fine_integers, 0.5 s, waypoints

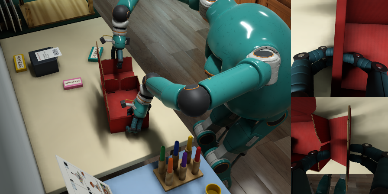R 516 -177 105, 16 26 -95, 3 -97 -26, 36, tips 0 -27 129, 12 27 131, -12 27 131. L 523 120 16, 41 4 -91, 1 -100 -4, 4, tips 0 13 129, 12 -9 130, -12 -8 130. Base. Camera 672 1051 1039, -17 -72 -67, -98 22 1
51649,-17737,10541,-28684,-154,-2342,3642,0,-2686,12922,1151,2678,13090,-1152,2654,13059,52281,12002,1636,-30280,-65,-6483,390,0,1256,12876,1152,-860,13039,-1151,-829,13015,0,0,0

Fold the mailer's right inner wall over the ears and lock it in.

51716,-8971,14166,-28681,-268,-3169,3593,0,-2710,12933,1152,2587,13054,-1152,2614,13056,52282,12041,1645,-30213,6,-6552,0,0,-388,11740,1151,568,12159,-1151,544,12149,5,-8,1
